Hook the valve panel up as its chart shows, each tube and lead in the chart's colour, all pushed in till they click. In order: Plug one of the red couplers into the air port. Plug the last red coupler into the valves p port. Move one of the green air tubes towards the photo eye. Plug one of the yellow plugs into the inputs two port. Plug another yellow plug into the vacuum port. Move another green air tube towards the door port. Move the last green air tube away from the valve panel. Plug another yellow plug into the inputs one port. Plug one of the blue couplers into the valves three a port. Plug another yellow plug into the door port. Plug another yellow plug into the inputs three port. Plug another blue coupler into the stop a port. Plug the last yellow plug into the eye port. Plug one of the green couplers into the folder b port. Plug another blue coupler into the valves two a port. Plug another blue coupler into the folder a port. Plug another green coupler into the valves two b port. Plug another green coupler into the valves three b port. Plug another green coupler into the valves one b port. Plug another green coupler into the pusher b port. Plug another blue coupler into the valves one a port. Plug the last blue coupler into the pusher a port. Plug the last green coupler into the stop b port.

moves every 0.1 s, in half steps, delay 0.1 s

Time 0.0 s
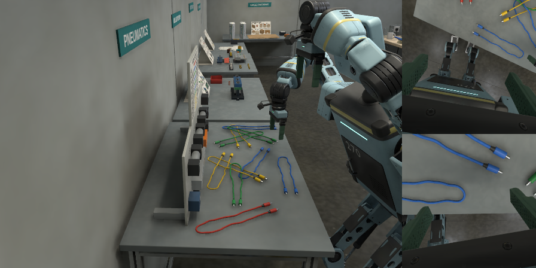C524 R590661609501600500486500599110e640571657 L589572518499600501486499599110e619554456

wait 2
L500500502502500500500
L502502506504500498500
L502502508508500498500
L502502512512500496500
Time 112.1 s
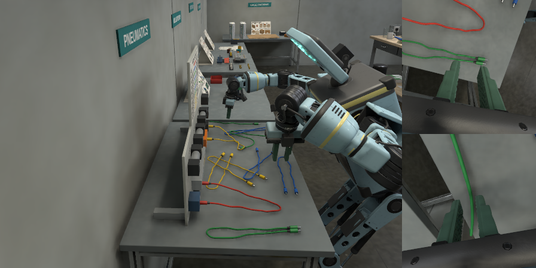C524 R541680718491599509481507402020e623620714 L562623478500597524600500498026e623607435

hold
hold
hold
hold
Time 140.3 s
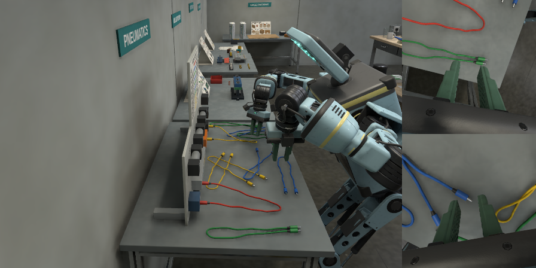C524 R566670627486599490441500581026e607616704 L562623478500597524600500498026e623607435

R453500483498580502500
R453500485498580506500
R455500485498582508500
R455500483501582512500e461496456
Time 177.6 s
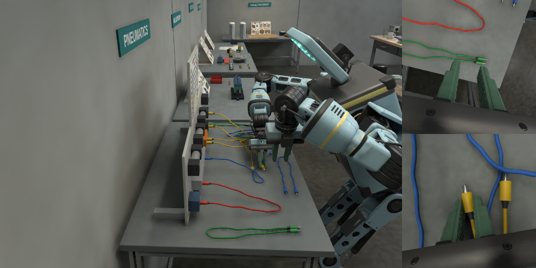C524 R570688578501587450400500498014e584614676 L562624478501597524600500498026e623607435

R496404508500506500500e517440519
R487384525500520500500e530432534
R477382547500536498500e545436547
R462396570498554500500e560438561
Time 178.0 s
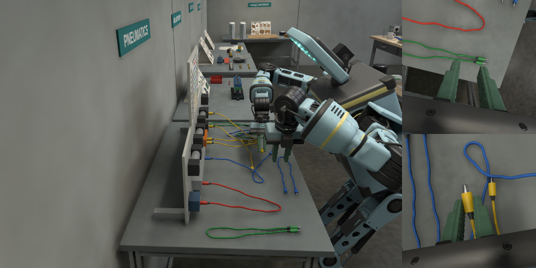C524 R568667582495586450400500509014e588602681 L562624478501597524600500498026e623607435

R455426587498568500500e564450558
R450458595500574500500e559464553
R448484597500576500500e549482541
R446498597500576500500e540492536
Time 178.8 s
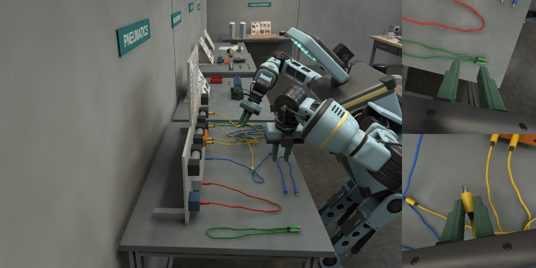C524 R546656623453586480462500593014e608591700 L562624478501597524600500498026e623607435

R441582582500564502500e476536493
R435580560500546502500e467536484
R430570538500530500500e463530476
R429548520500514500500
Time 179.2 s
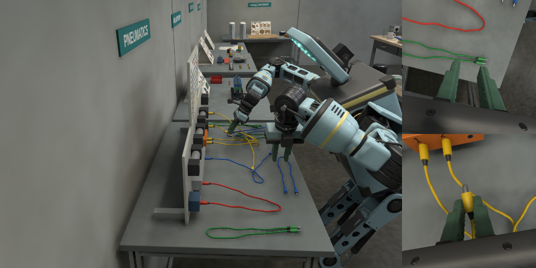C524 R533672638448585501503500600014e604598699 L562624478501597524600500498026e623606435

R434528508
R454514501
R472506498
R486502499
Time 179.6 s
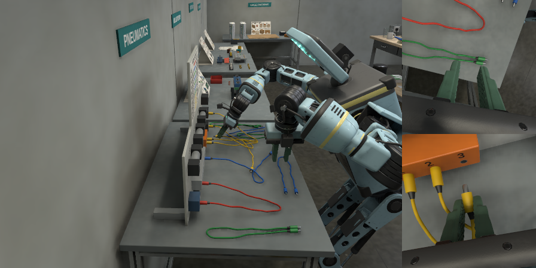C524 R521678640448585504507500600014e597602693 L562624478501597524600500498026e623606435

hold
R500500498500500500500
hold
hold
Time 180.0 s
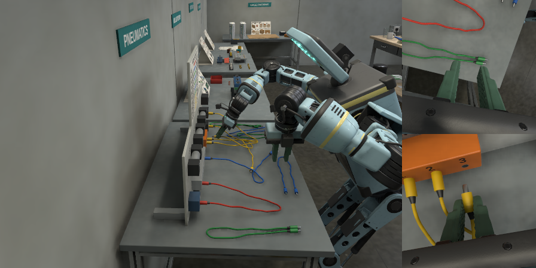C524 R520678640448585503507500600014e597603693 L562624478501597524600500497026e623606435

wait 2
R486498505
R475494510
R475496510
R480498507
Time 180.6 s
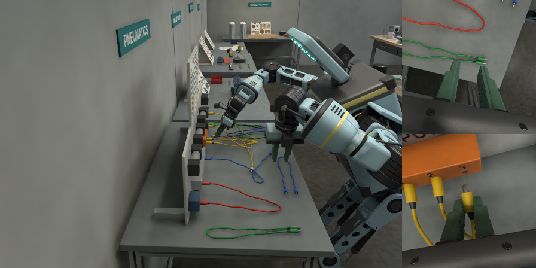C524 R517677641448585503507500600014e596603692 L562624478501597524600500498026e623606435

R484502505e494496492
R486504503
R484500501
R484498501500500502500
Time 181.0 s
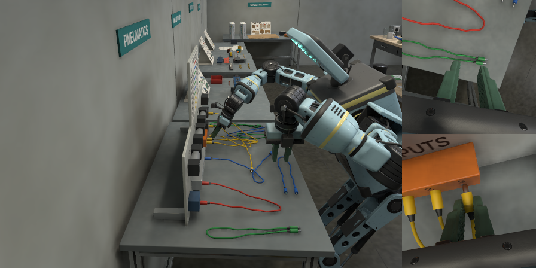C524 R513677642448585503507500600014e595603690 L562624478501597524600500498026e623607435

R478500501500500504500
R474500502500500506500
R476500501
hold
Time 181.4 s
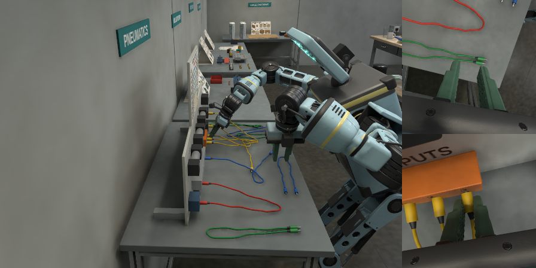C524 R511677642447585503507500600014e593604689 L562624478501597524600500497026e623607435

hold
hold
R494500502500500502500
R504498500500500500500
R506498500
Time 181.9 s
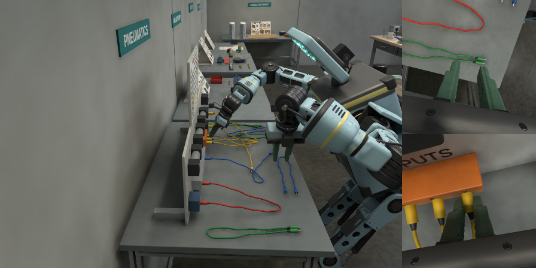C524 R511677642448585504507500600014e593604689 L562624478501597524600500498026e623607435

hold
hold
hold
R504498500500500498514 L503504514502502500500
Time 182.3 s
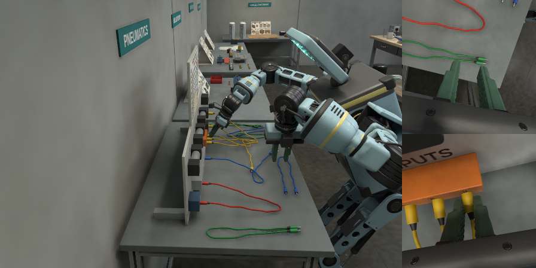C524 R511677642448585504507500600014e594604689 L562624478501597524600500498026e623607435

R506498500500500498512 L508510534502504500500
R514492499 L512518563504506500500
R526484500 L515526587506510500500
R544460501500496500500e530472526 L518532607506512500500e477488511
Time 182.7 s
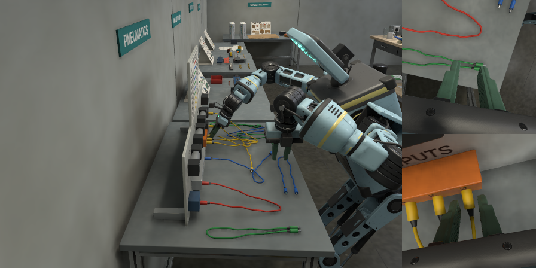C524 R512676642448585504507500600026e594603690 L563626486501597526600500495026e622607435

R562436506500490498500e549462541 L521536617506514500500
R573430520500476496500e567468556 L523536619508514500500
R574438536502462492500 L523536619508514500500
R569444548501450490500 L521534615508514498500
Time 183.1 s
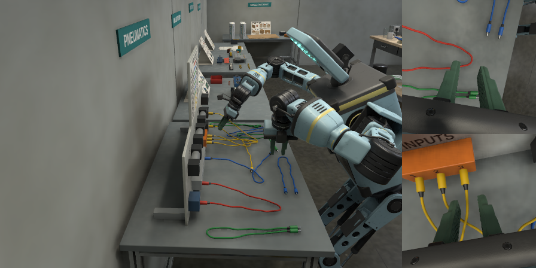C524 R525665644449586499498500600026e604597699 L567634510504595530599500485026e615604439

R567444554503442488500 L518532607508512498500
R570442558505438488500e583524553 L518532607508512500500
R574438562507434488500e575528544 L519534611508514500500e435490552
R578438566507432488500e566520532 L521536615508514498500e430490564
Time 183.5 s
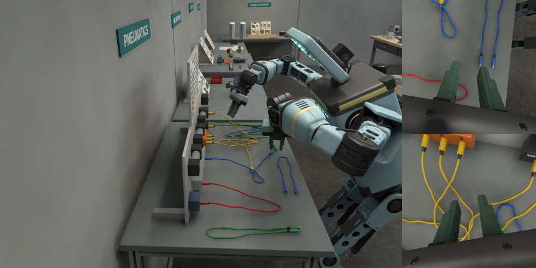C524 R540652655460590482458499591026e623599712 L572641534509594534597500475026e601603447

R578436566509430489500 L521536617508514498500e426496574
R578436566511428489500 L519536619508514498500e427504582
R578434566514428491500e529512510 L519536619508514498500e427506592
R576438564512432493500 L521538621508512498500e436508598
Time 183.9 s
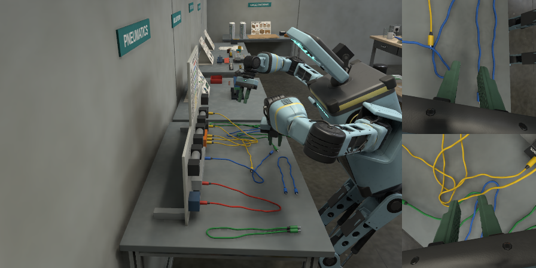C524 R557638669479594472418499558026e636602717 L577649559514592537594500465026e585601463

R572442560512438493500 L519536621508512500500
R555454547510452495500 L519536619508514498500
R536472530508468498500 L519538619508514498500e458524611
R519484517504482498500 L517540617508514498500e469524614
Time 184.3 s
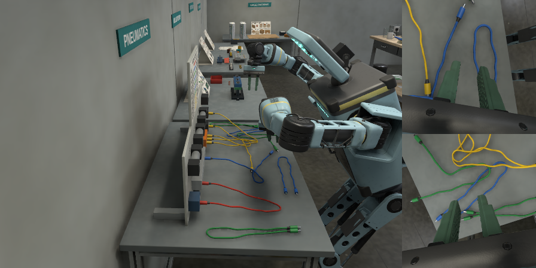C524 R571626681495597474401499517026e641603719 L582657585520589540589499455026e572605486

L517546613506512498500
L516558597506510500500
L510572570504508500500
L504564540
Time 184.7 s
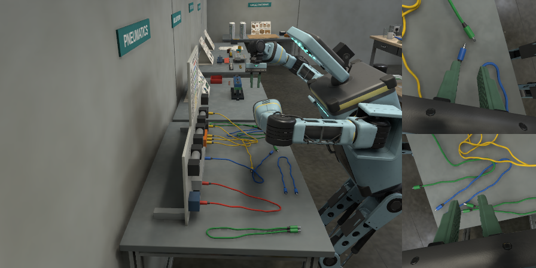C524 R574624683498597475400500509026e642603719 L586668609526587541585500447026e567612509

L501544516502502500500e499524518
L498524504
hold
L498502500
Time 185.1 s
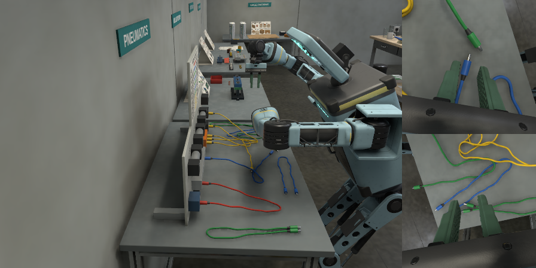C524 R574624683498597476400500509026e642603719 L587678615528587542583500445026e567619515

hold
hold
L500504502500502500500
L502508502500508500500
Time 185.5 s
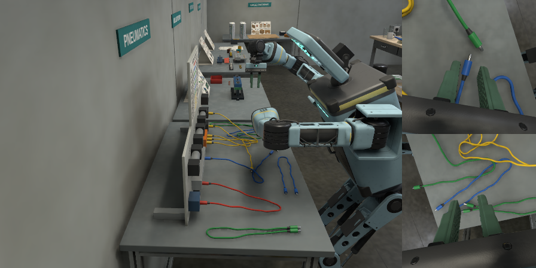C524 R574624683498597476400500509026e642603719 L587678615528587542583500445026e567619515

L502520502500508500500
L500532502500506500500
L500538502
L500540500
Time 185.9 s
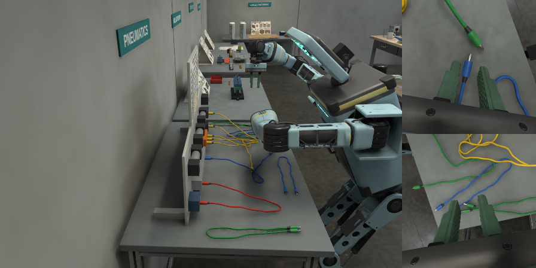C524 R574624683498597476400500509026e642603719 L587682615530587540580500441026e567622516

L502532500
L500522500e500504504
L500512500e498496502
hold
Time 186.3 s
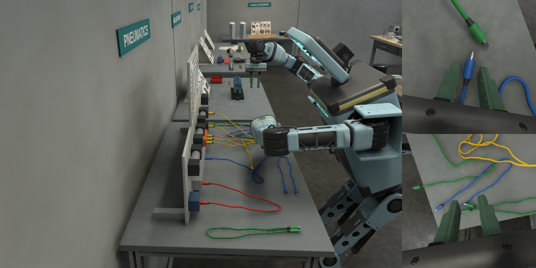C524 R574624683498597476400500509026e642603719 L587689615530586540580500440026e567626517

hold
L500502500500502502475
hold
L500502500500500500500
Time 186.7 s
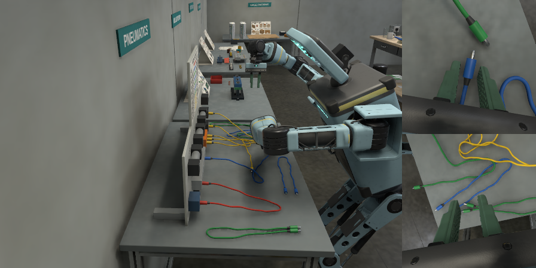C524 R574624683498597476400500509026e642603719 L587689615530587540580500440025e567626517

hold
hold
hold
L498492502
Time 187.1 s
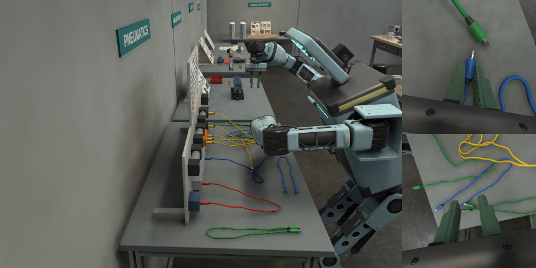C524 R574624683498597476400500509026e642603719 L587689615530586540580500440012e567626517

L498478500
L500454500
L500432498500498500500
L493412486500492500500
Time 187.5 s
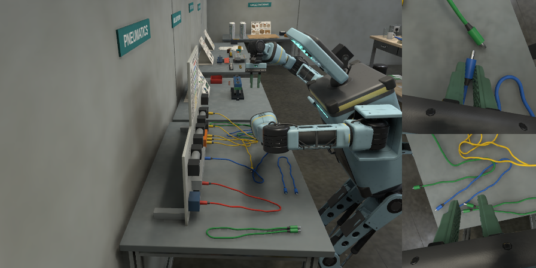C524 R574624683498597476400500509026e642603719 L587682615530587540580500440013e567623517

L486398473500486500500e502434462
L477392453498476500500e506424440
L466390436498466500500e513428421
L459394420498460498500e522434405
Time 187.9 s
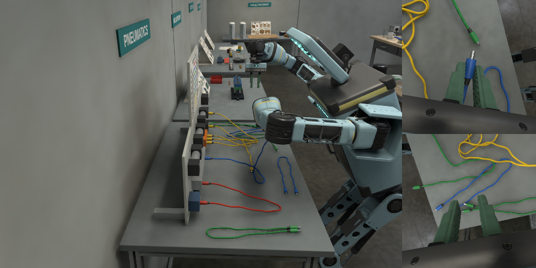C524 R574624683498597475400500509026e642603719 L583660607523587544588501453013e567609508

L457398412500456498500e534434402
L457414408498452500500e541444405
L455432411498452500500e545456409
L453458411498452498500e545472417
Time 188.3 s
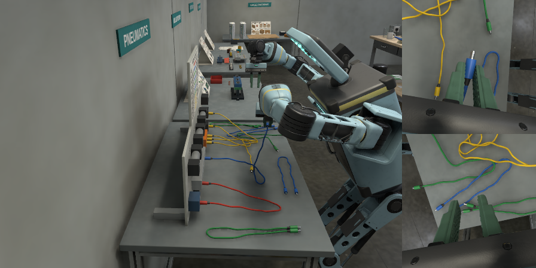C524 R574624683498597475400500509026e642603719 L574640588506587548599501486013e574596487

L453478409498452498500e547482421
L455492409498454500500
L455498411498454500500
L455500411498452498500
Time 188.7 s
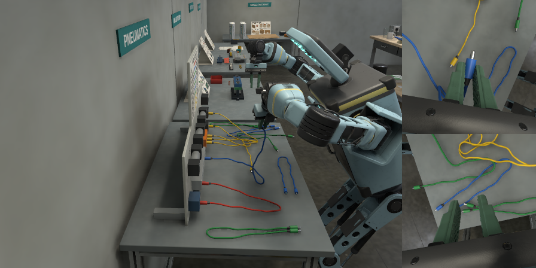C524 R574624683498597475400500509026e642603719 L563635568490588547598500521013e585592469

L455500411496452498500e545500445
L455500411498452498500e545500451
L455502409498452500500e543506455
L455502409498452500500e540508462
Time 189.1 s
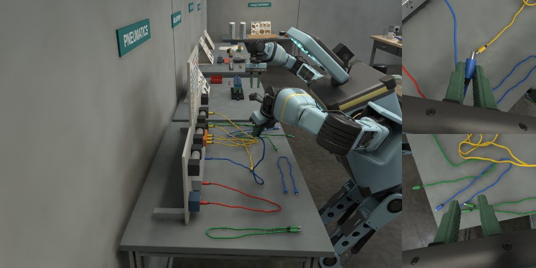C524 R574624683498597475400500509026e642603719 L553635549475588540583499555013e594593456

L453500411498452498500
L453500411498452498500
L455500409498452498500
L455500409498452498500
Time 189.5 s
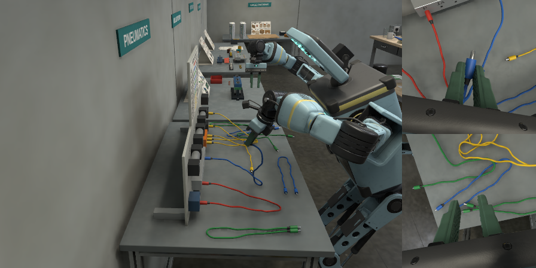C524 R574624683498597475400500509026e642603719 L542635527462589526554499584013e604596447

L455500411498452498500e519500487
L453502413498454498500
L453504417498456498500
L450514431498464498500
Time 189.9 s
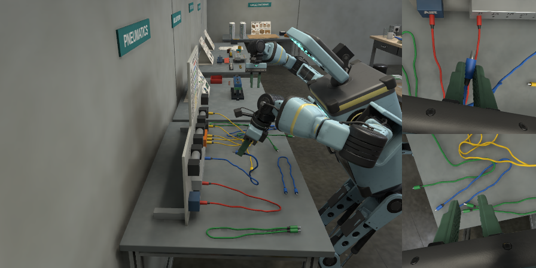C524 R574624683498597476400500509026e642603719 L533635510457589512526499597013e607597445

L445522449498472500500
L438530472498482500500
L437534488500492500500e467498524
L444526497e469498524
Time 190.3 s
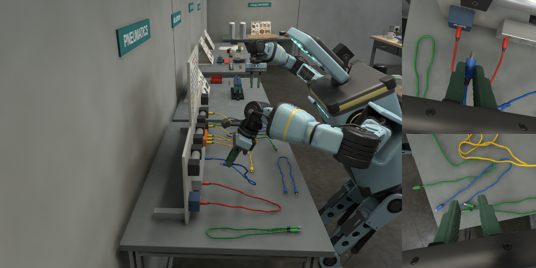C524 R574624683498597476400500509026e642603719 L520640500456590504508500600013e603598447

L452514503500500502500
L466506504
L480502501
hold
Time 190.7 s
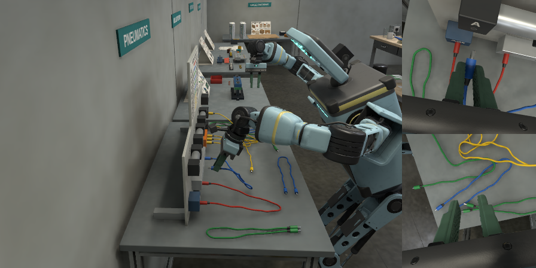C524 R574624683498597476400500509026e642603719 L511643501456590504507500600013e597598451

L498500500
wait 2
L488498497
L476496493498500498500
L474496496
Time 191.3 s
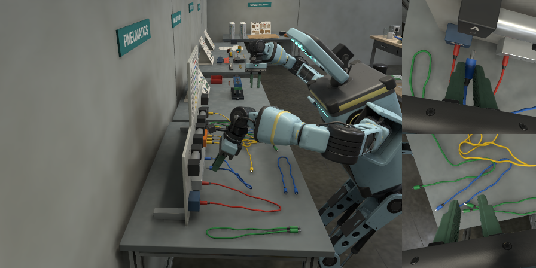C524 R574624683498597476400500509026e642603719 L509643500456590504507500600013e596598452

L480500499
L484504499
L484504499
L484502499
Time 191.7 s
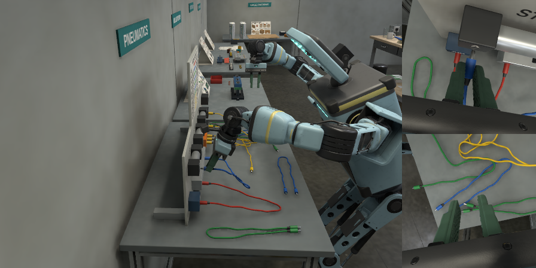C524 R574624683498597476400500509026e642603719 L504643500457590503507500600013e593598455

L484500501500502502500
L478500501500500504500
L472500500500500504500
L476500499
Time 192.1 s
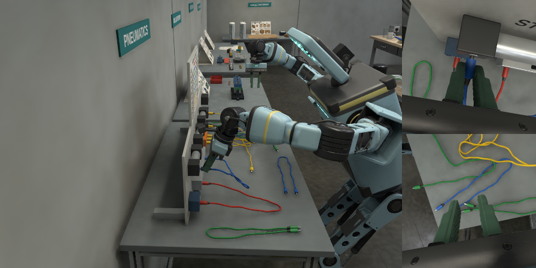C524 R574624683498597476400500509026e642603719 L502644500456590503508500600013e591599457

hold
hold
hold
hold
L494500498
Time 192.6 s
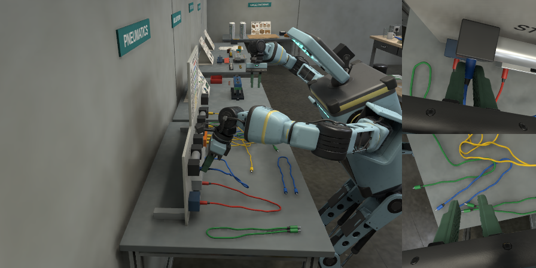C524 R574624683498597476400500509026e642603719 L501643500457590504508500600013e590599458

L504498498500500502500e508492494
hold
L504498500
hold
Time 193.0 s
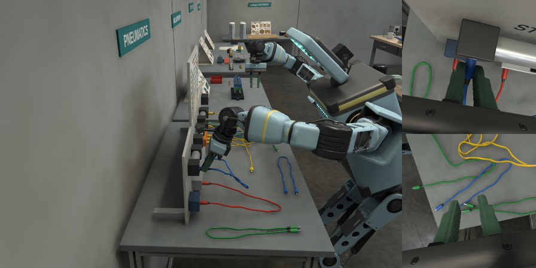C524 R574624683498597476400500509026e642603719 L501643500457590504508500600013e591598457

hold
R499504486 L504498500500500498515
R496512468498500500500 L506498500500500498513
R490524440496500500500 L516492499
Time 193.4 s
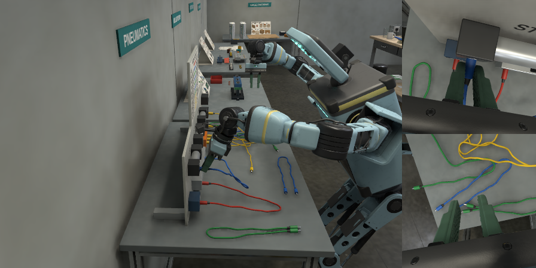C524 R574624682498597475400500509026e641603719 L501644500457590504508500600015e591598457

R485534415494500500500 L528486496
R484540395492500500500 L550478493500506500500
R481542387490502503500e463486486 L568472490500514498500
R483542383490502503500 L577470483498530496500
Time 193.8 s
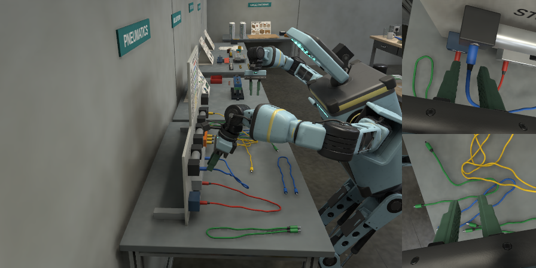C524 R571631665498596472400500509026e636602717 L508641499457590504510500600026e596598453

R483544383490500501500 L581474475498548494500
R481546383490500501500 L584474469497566490500e563512454
R479544381490502503500 L586476465495576490500
R479544383490502503500e429490458 L588474463493580490500
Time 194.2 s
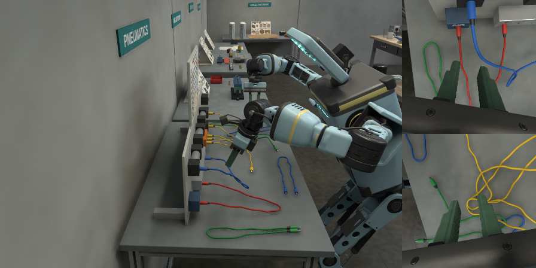C524 R567641640497594466401500510026e624599712 L525634494464592516542501591026e608600443

R481546383490500501500e427492452 L590476463491582490500
R481544383490500501500e425496444 L590474463492582492500
R479544383490502503500e424498436 L588474463492580492500
R479544383490502503500e426506432 L584476465490576495500
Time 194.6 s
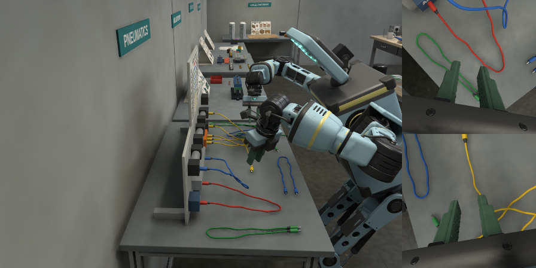C524 R563651615496591460401501511026e607598701 L545629486483595527586501551026e618603437

R479546383490500503500e427508422 L574478470490568497500
R481554387490500503500 L555486479494550496500
R482560395490502503500 L535492486496532498500
R483572417 L516494493498516500500
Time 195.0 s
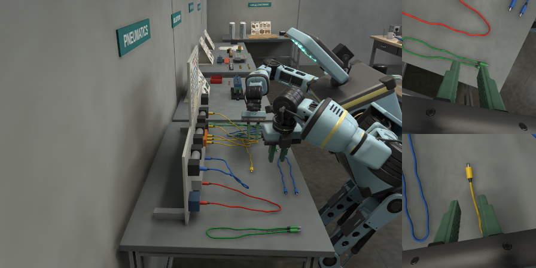C524 R558663587495588453401500511026e588602681 L561624479499597525600500502026e624605434

R489578445496502500500e465536448
R492560472e480526469
R495538490498500502500e491518486
R498518498
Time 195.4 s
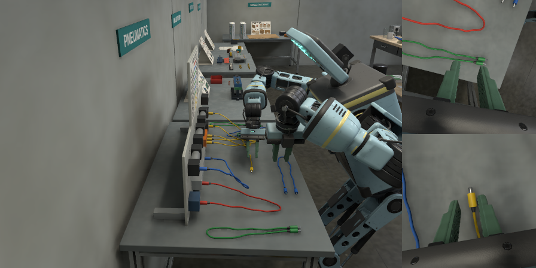C524 R557677576495587451401501512026e583607674 L562624478500597524600500498026e625605434

hold
hold
hold
R500504500500504500500
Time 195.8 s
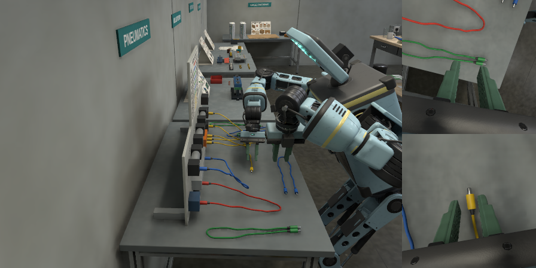C524 R556679576494587450401500512026e583608673 L562624478500597524600500498026e625605434

R500512498500510500500
R500526496500508500500
R500536498500504500500
R500540500
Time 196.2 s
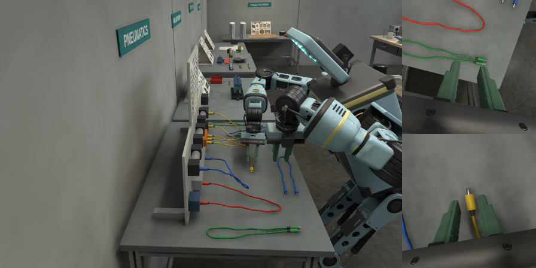C524 R556682576492587451401500517026e583609673 L562624478500597524600500498026e625605434

R500536500500502500500
R500528500
R500518500
R500508500e500498500
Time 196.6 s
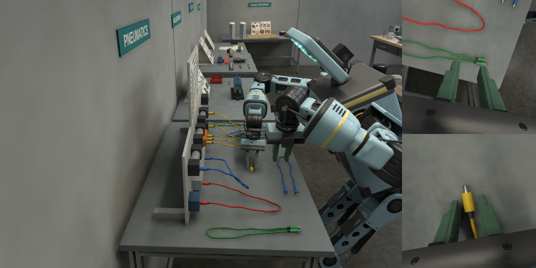C524 R556689576491587451402500518026e582613672 L562624478500597524600500498026e625605434

Re500494498
R500502500500500500474
L500502500
hold
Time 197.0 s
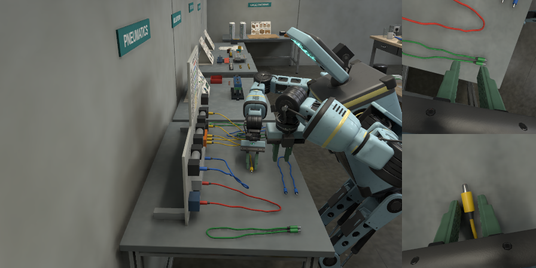C524 R557690575491587451402500518015e582613671 L562624478500597524600500498026e625605434

hold
hold
hold
R498490500
R498478500
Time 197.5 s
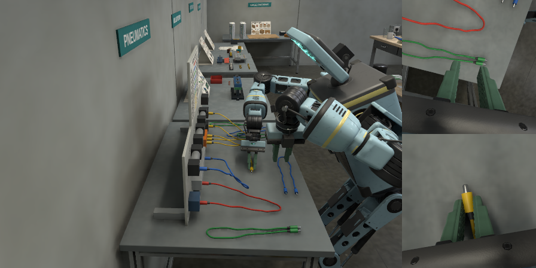C524 R557690576491587451402500518014e582613671 L562624478500597524600500498026e625605434

R500454500
R502434504
R499412514500506500500e517448523
R496398528500512500500e526438533
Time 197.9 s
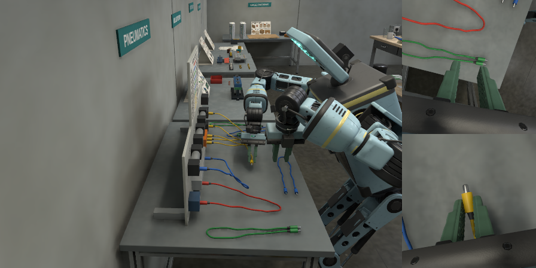C524 R557679576491587451402500519014e583609673 L562624478500597524600500498026e625605434

R493392551500520500500e541438550
R490392571500526498500e554444565
R487396587500534498500e562450566
R486404595500538500500e568458566
